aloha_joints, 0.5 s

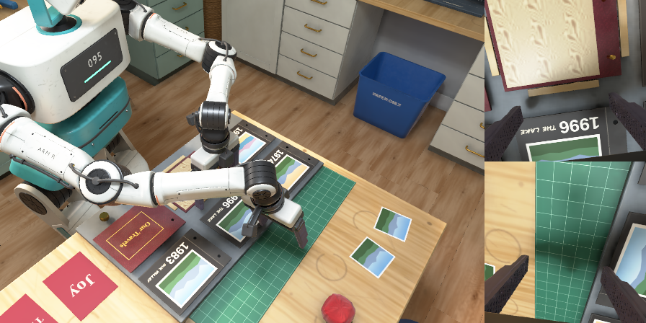R joints 77 6 -56 37 -115 81 -51, 681 -75 71, 19 27 -94, -96 26 -12, 105. L joints 76 6 -76 80 -106 100 55, 472 -16 60, 0 0 -100, 26 97 0, 125. Torso joints 302. Base. Camera 774 -610 880, -25 64 -73, 92 39 3
[1.325, 0.111, -1.323, 1.388, -1.856, 1.737, 0.961, 0.98, 1.338, 0.100, -0.974, 0.650, -2.005, 1.417, -0.895, 0.82, 0.302, 0.000, 0.000, 0.000]

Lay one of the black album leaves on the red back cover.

[1.290, 0.117, -1.351, 1.376, -1.885, 1.693, 0.948, 0.98, 1.305, 0.091, -0.986, 0.630, -2.009, 1.370, -0.908, 0.82, 0.302, 0.000, 0.000, 0.000]
